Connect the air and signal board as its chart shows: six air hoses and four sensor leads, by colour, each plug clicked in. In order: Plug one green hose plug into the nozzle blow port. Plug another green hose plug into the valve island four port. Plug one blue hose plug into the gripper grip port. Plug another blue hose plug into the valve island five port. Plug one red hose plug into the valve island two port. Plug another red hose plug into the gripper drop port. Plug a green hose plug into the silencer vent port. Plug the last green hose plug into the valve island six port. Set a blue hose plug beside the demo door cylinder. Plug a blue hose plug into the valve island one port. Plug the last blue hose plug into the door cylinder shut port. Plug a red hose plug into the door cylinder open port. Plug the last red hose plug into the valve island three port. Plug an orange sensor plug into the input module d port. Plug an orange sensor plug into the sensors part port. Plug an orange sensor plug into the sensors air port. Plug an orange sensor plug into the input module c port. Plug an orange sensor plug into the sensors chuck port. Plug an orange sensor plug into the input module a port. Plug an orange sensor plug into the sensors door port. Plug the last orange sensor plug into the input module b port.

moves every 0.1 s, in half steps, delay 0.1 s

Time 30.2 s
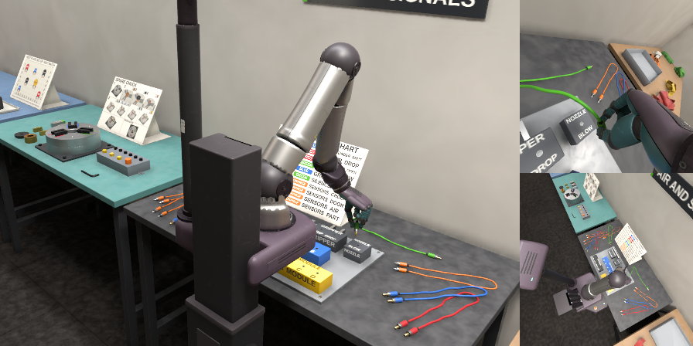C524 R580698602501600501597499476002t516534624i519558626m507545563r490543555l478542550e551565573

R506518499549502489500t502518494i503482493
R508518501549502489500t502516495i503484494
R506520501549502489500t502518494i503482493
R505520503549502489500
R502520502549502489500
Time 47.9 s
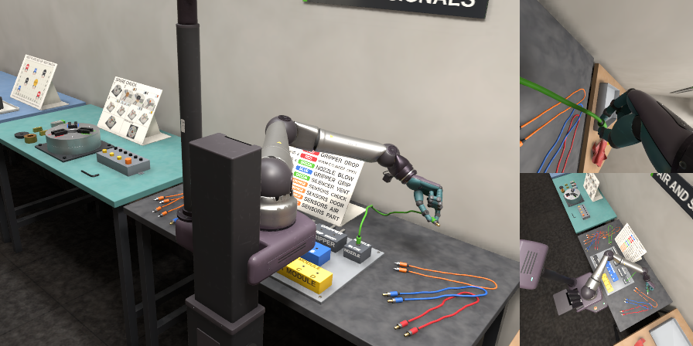C524 R636687596506570429600500508001t514536624i520559626m507545562r490543556l478542551e519631626

R510498488500542500500t505515495
R510498488500540500500
R508498489500536500500
R506500489500530500500
R505500491500524500500
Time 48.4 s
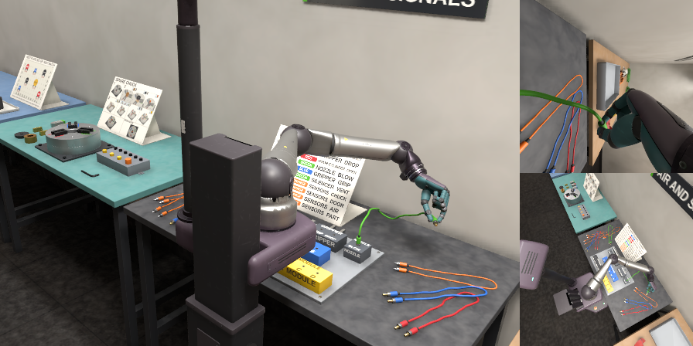C524 R637687594484570430598500478002t516535624i516559625m507545562r490543556l478542551e531636623

R503498493500518500500
R501498496500512500500
hold
hold
hold
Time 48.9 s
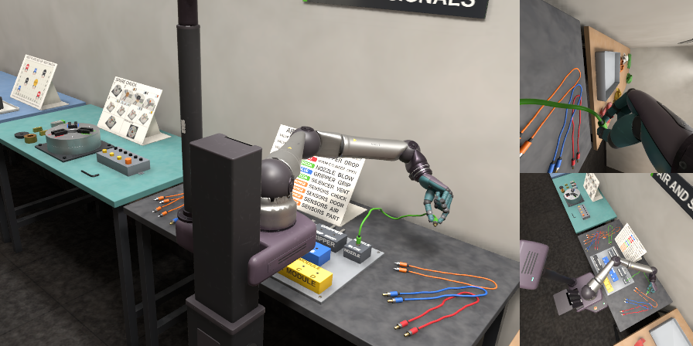C524 R638687593476570432594500466002t516535624i516559625m507545562r490543556l478542551e536637622

Rt502516495
B497504500
B493511500
B489518500
B484525499
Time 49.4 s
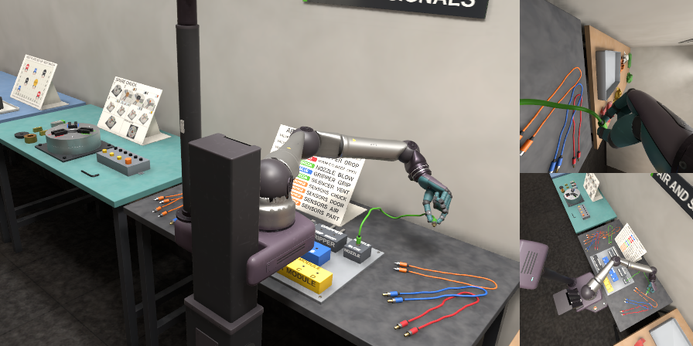C524 R636687593475570433594500466002t515535625i516559625m507545562r490543556l478542551e534637622

B480532499
R498498498 B476539499
B473544500
B470548499
B467552499
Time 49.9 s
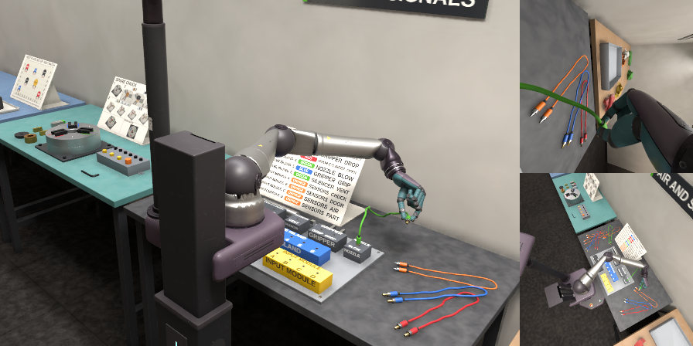C524 R614687597475570433594500465002t515535625i516559625m507545562r490543556l478542551e513637626

B465556499
B464558499
B464559499
B463559499
B463558499
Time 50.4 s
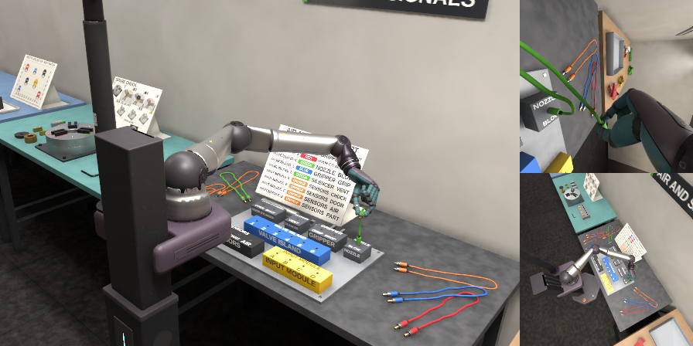C524 R579687603475570433594500465002t515535625i516559625m507545562r490543556l478542551e478637632

Rt501516494 B465556499
B467554499
B469550499
B471546499
B474541499
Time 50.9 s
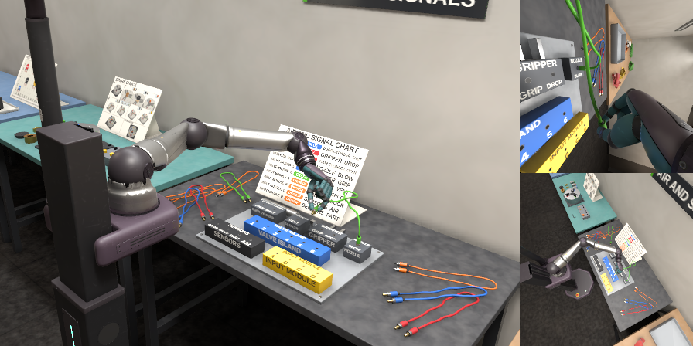C524 R544687610475570433594500465002t516535624i516559625m507545562r490543556l478542551e444637639

B478535499
B482528499
B487521500
Rt500515495 B492514500
B496507500
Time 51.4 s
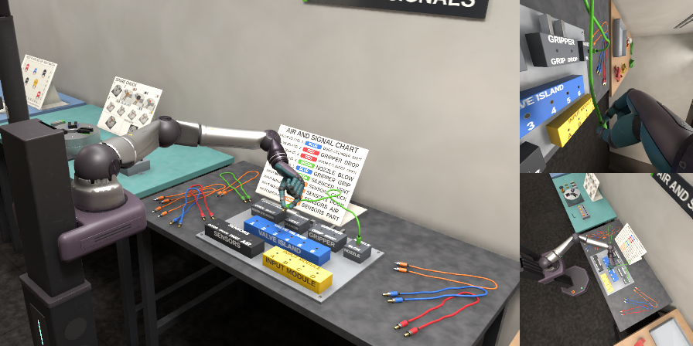C524 R524687613475570433593500464002t516535624i516559626m507545562r490543556l478542551e424637643

hold
hold
hold
hold
hold
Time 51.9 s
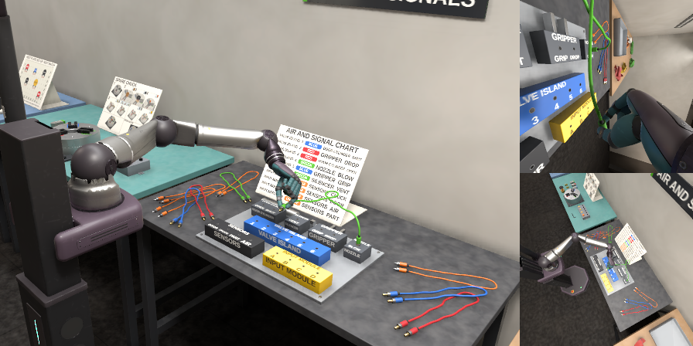C524 R522687613474570433593500464002t516535624i516559626m507545562r490543556l478542551e422637643

R501498496500506500500
R503500493500514500500
R504500489500526500500
R506500487502534500500
R504498487510530497500
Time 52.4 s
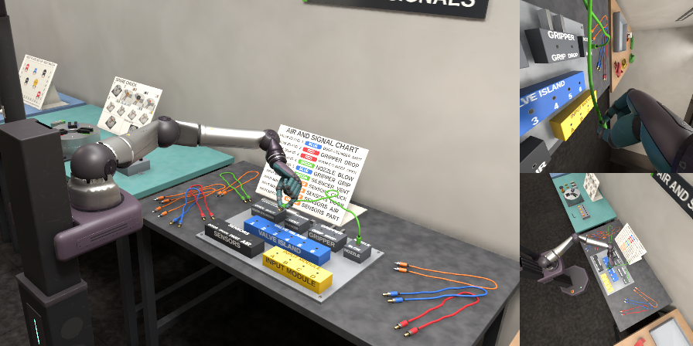C524 R522687613470570435591500458002t515535624i516559626m507545562r490543556l478542551e425637642

R500496490519520491500
R495494493528504484500
R493492495533492481500
R493492497537486478500e441458523
R496494499539482478500t499515495e442454519
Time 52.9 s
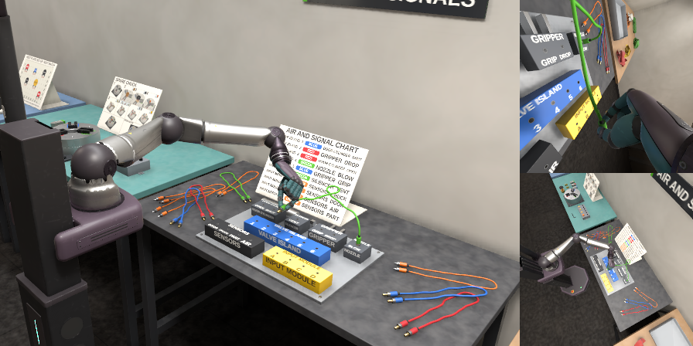C524 R522687612468580449585500448002t515535624i516559626m507545562r490543556l478542551e426633641

R498496498539482480500
R500498498539482480500t500517494i503482493
R502498498540482482500t501515495i503483494
R504504499540482482500t501516494i503482493
R506508499540482484500t502520493i504479491e498424486
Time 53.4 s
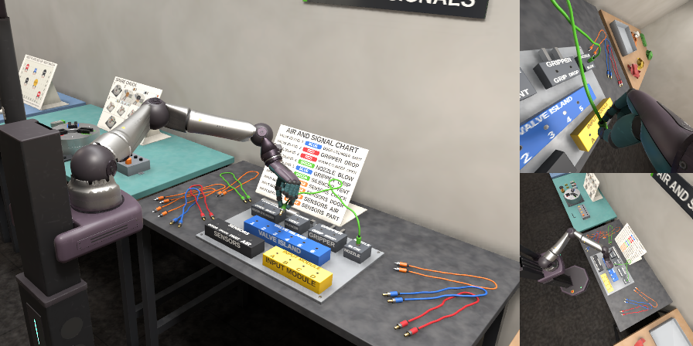C524 R523687613486595471591501459002t514535624i516559626m507545562r490543556l478542551e416621644

R506514499542482483500t501516495i503482493e511414476
R506520497542482485500t502520493i504479491e528402461
R505522495543482487500t503523491i504476489e549386440
R507522495539484488500t503526489i504473487e568378417
R507518495537486490500t504529487i502470485e582382399
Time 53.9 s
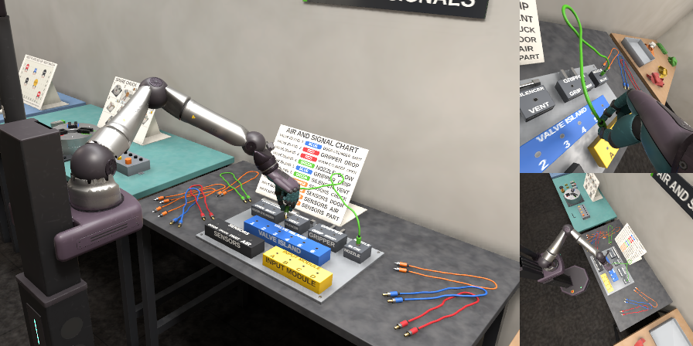C524 R525691615499600500596501472001t513536624i519559626m507545562r490543556l478542551e420602638

R506518497533488493500t506532485i506468483e580408399
R505516495531488493500
R507518495531486493500e552490458
R510518497535484493500t506530486i506469484e546524485
R514522496539484492500t505524490i504475488
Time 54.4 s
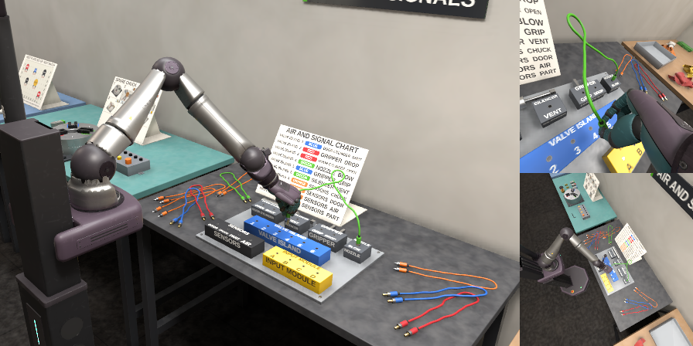C524 R526695615503597525598502482001t513536624i516559625m507545562r490543556l478542551e434585620

R516522496543484491500t505527488i505472486
R514524496545482493500t506530486i506469484
R512526496546482495500t506532485i505468483
R509528495546482497500
R507528495542482500500
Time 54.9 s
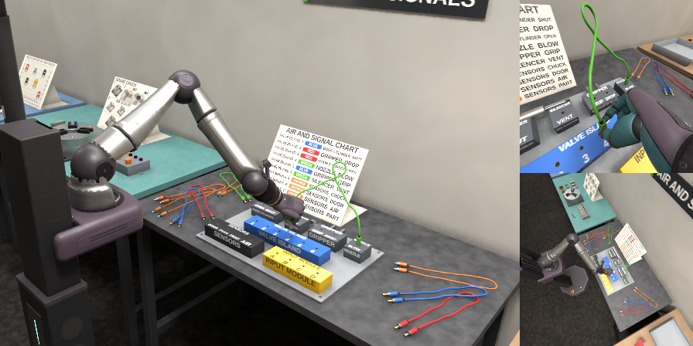C524 R529700616503585553600500494001t514536624i516559625m507545562r490543556l478542551e446595617

R503528493540484500500
R501526494535486501500
R499526494531490501500t506530486i506470484
R499522496522492501500t505523491i504477490
R497520496516494502500t504514495i503485494r499501499
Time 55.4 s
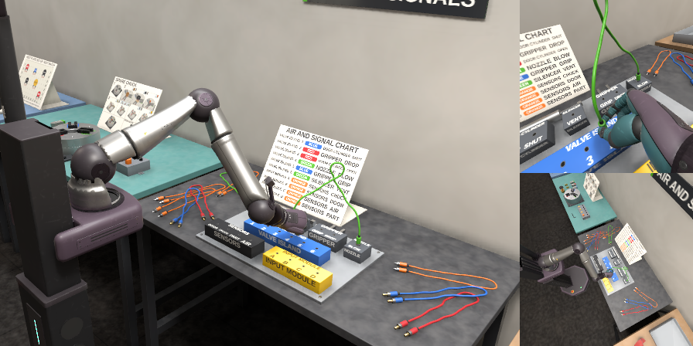C524 R530705616496567574600500506001t514536624i516559625m507545562r490543556l478542551e460605608

R500512498
Rt502515495i500484494
hold
hold
Rr500500501
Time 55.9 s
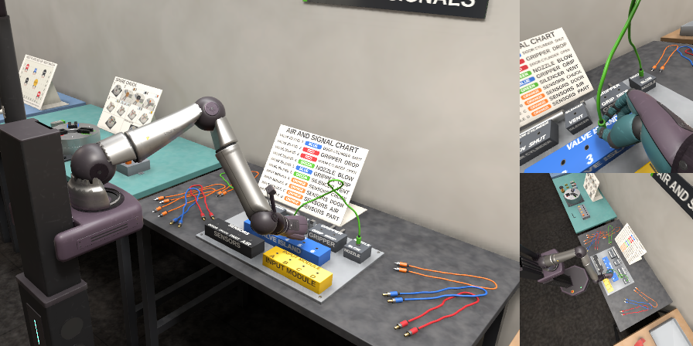C524 R530708616493562579600500508002t516535624i516559625m507545562r489544555l478542550e464610604

hold
hold
hold
hold
hold
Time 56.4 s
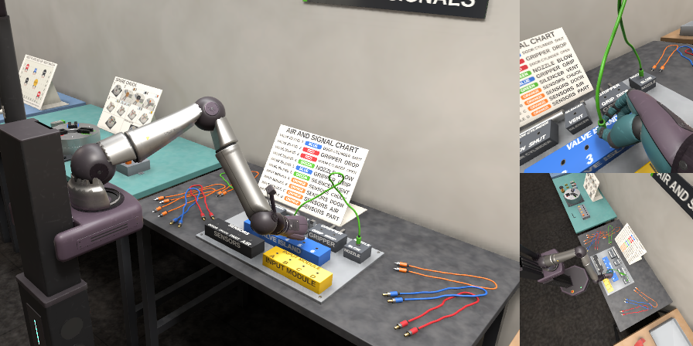C524 R530708616493562579600500508002t516535624i516559625m507545562r490544556l478542550e464610604

hold
hold
hold
Rt500515495i503484494
hold
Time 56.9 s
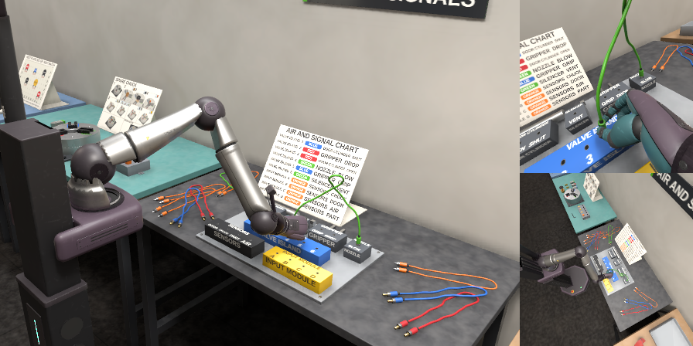C524 R530708616493562578600500508002t516535624i516559625m507545562r490544556l478542550e464610604

hold
hold
hold
hold
hold
hold
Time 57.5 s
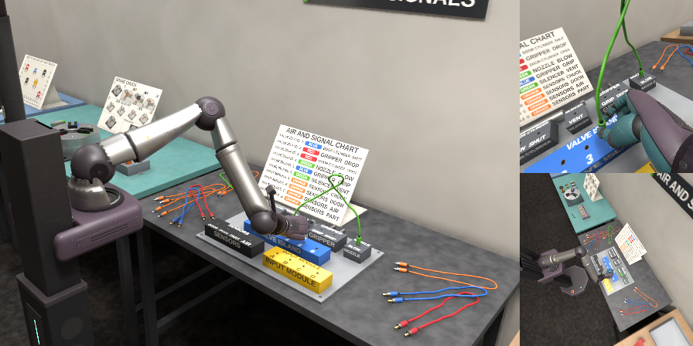C524 R530708616493562578600500508002t516535624i516559625m507545562r490544556l478542550e464610604

hold
hold
hold
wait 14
Rt499515495
hold
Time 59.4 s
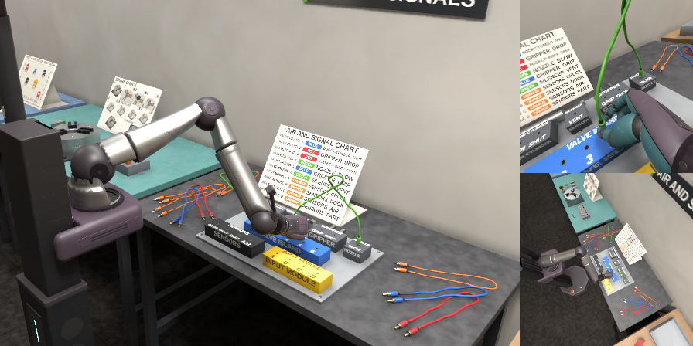C524 R530708616493562578600500508002t516535624i516559625m507545562r490544556l478542550e464610604

hold
hold
hold
hold
Rt502515495
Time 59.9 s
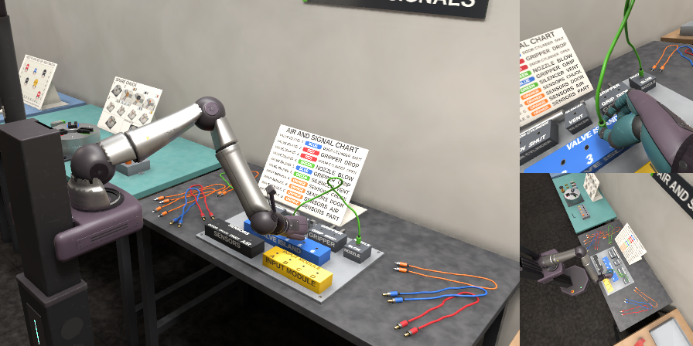C524 R530708616493562578600500508002t514535624i516559625m507545562r490544556l478542550e464610604

hold
hold
hold
hold
hold
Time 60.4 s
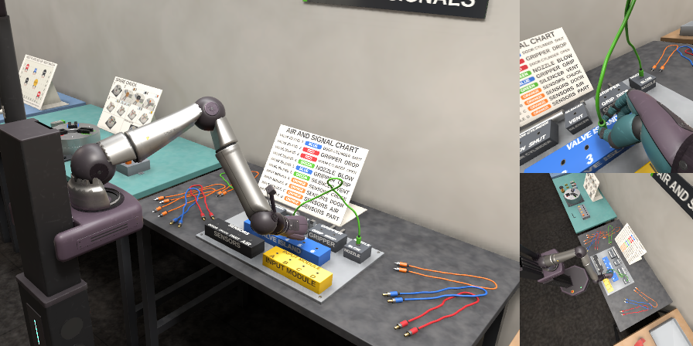C524 R530708616493562578600500508002t514535624i516559625m507545562r490544556l478542550e464610604

hold
hold
hold
Rt503515495
hold
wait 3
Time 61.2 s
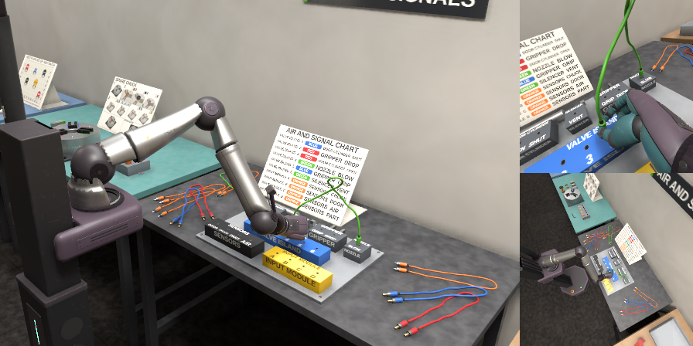C524 R530708616493562578600500508002t515535624i516559625m507545562r490544556l478542550e464610604

hold
hold
hold
hold
hold
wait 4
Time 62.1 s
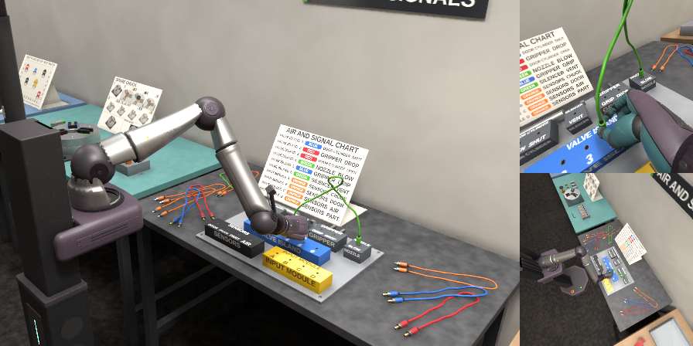C524 R530708616493562578600500508002t515535624i516559625m507545562r490544556l478542550e464610604

hold
hold
hold
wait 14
R501500494
R502500490
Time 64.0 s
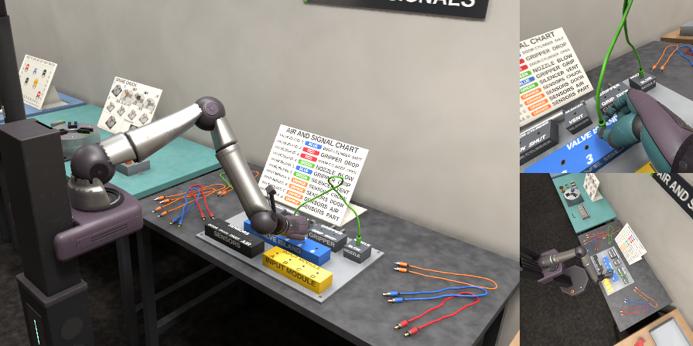C524 R530708616493562578600500508002t515535624i516559625m507545562r490544556l478542550e464610604

R504502489
R501504494
R500506498
R498508498
R498510498
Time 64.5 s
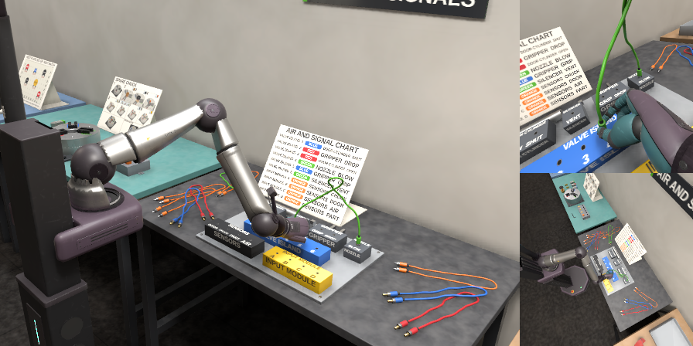C524 R531709614493562578600500508002t515535624i516559625m507545562r490544556l478542550e464611603

R498510498
R500508500
Rt501516495i503482493
R498504500t500519493i503478491m500500501
Rt501523491i504476489
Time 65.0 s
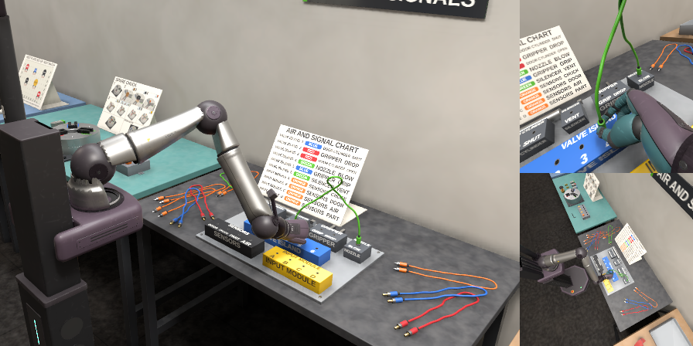C524 R531710614493561579600500508002t517535624i517559625m507545562r490544556l478542550e465612603

Rt501526489i505473487
Rt501529487i506470485
Rt502532485i507468482
R496502501i507467482
R494502503t502532485
R493504505
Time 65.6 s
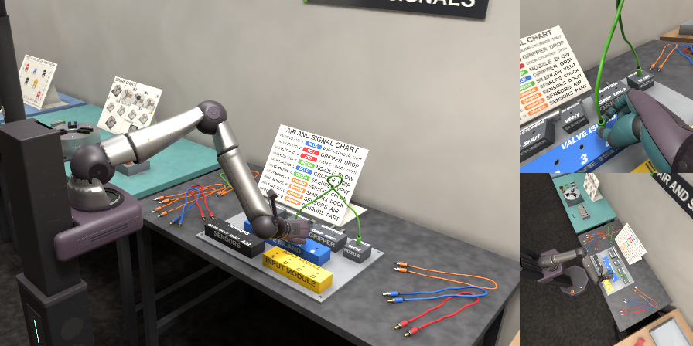C524 R531711614494561579600500508001t517536624i516558625m507545563r490544556l478542550e465612603

R491504505
R491508505
R490512503
R490518502
R490522502
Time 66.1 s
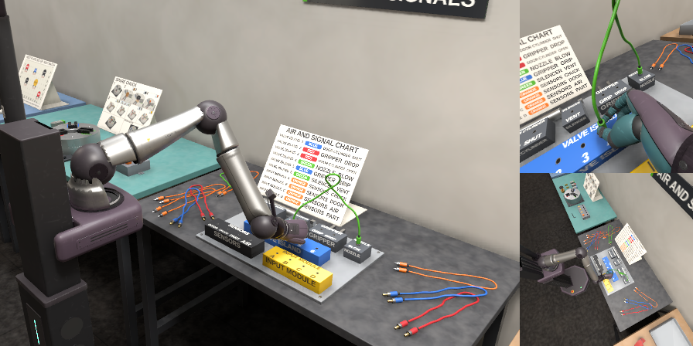C524 R530711615494561579600500508001t516536624i516558625m507545563r490544556l478542550e465612604

R490522500
R488524502
R488526502
R488528502t503534483i506468483
hold
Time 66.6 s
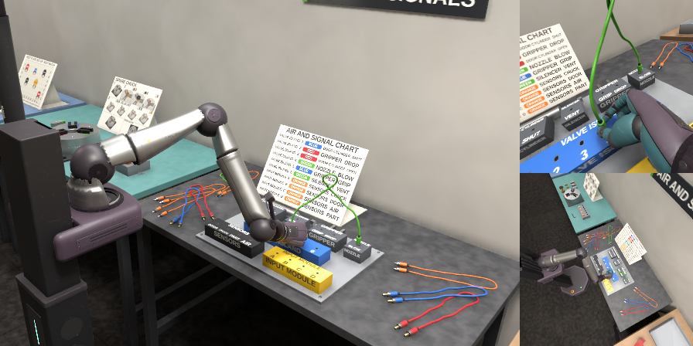C524 R530713615494561579600499508001t517536624i516558625m507545563r490544556l478542550e465614603

R488520500
R490516502498498502500
R492510501
R492506501
hold
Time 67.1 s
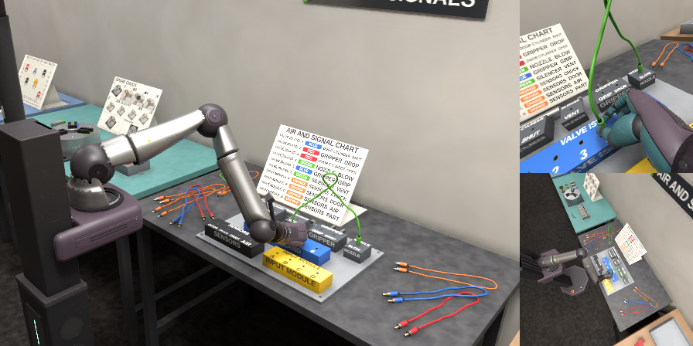C524 R530713615494561579600499508001t518536624i517559625m507545563r490544556l478542550e466615603

hold
hold
R494502501
R496496501e495500509
R496494501e495496507
Re497498505
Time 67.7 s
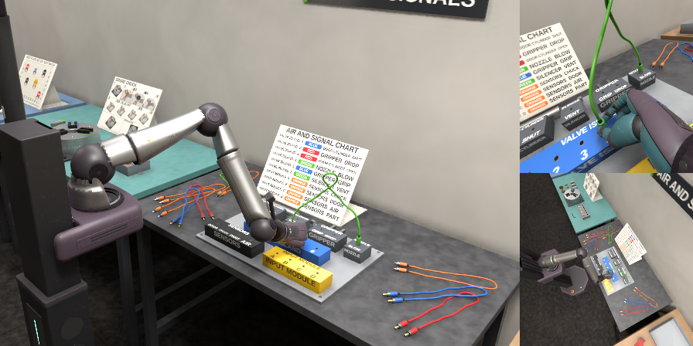C524 R530713615494561579600500508001t516536624i516559625m507545563r490544556l478542550e465614604

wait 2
R496498501
hold
Rt502518493i503482493
Rt501500500i500499500
Rt500498500i500502500
Rt500496500i500503500
Rt500492500i500506500m500500502r500499502l500499501
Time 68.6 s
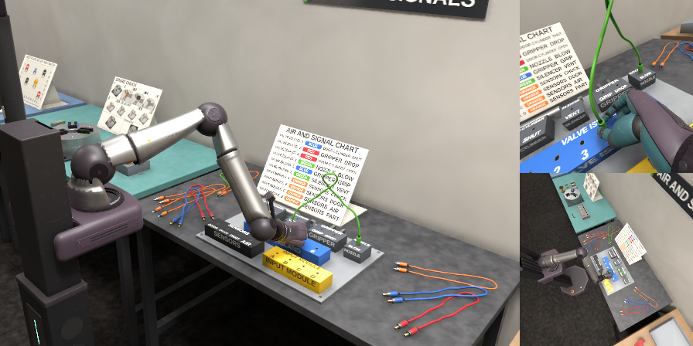C524 R530713615493562579600500508004t516535624i516561626m507545563r490544556l478542550e465614604

Ri499507499m500498506r500498505l501498505
Rt499496500i499504499m500499504r500499503l501499504
Ri499500500m500498505r500498505l500500504
R499490492m500498504r500500503l501499504
R501472480r500501503l501499504
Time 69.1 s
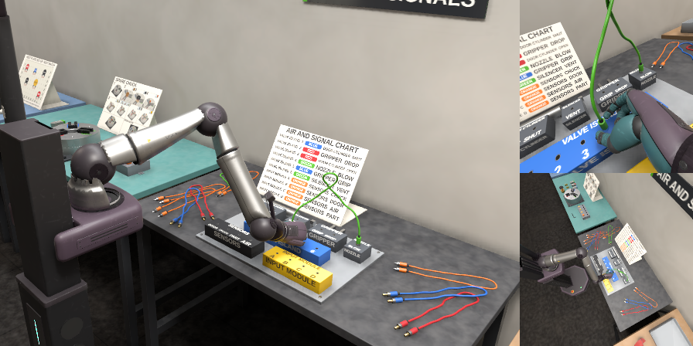C524 R529713615493561579600500509013t515527624i515568625m507543568r490542561l478540555e465614604

R501444467m499500502r500500502l501499503
R502414459m499501502
R500392462496504501500r500499501e471420496
R495384466490510500500r500499501e451404511
R487400470482518499500m500501502e435406526
